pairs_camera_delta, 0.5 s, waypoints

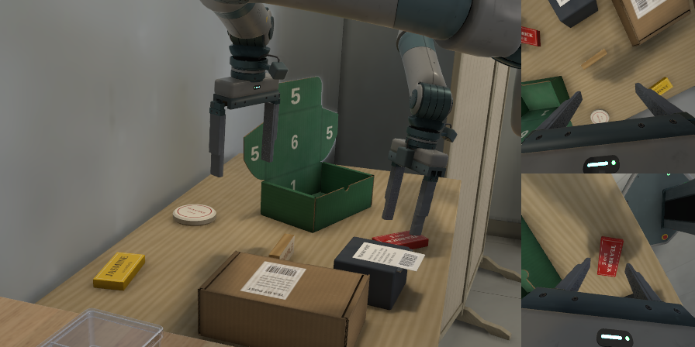R 299 102 1401, -18 96 23, 45 28 -85, 83. L -34 -22 1271, -6 94 34, -68 21 -71, 128. Base. Camera 573, 3 -95 -31

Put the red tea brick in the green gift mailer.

R: position x=-1 y=+37 z=+12 rotation rx=+0.1 ry=+0.0 rz=+0.2 | L: position x=+0 y=+0 z=+0 rotation rx=+0.0 ry=+0.0 rz=+0.1 | base forward=+0 left=+0 turn_left=+0.0
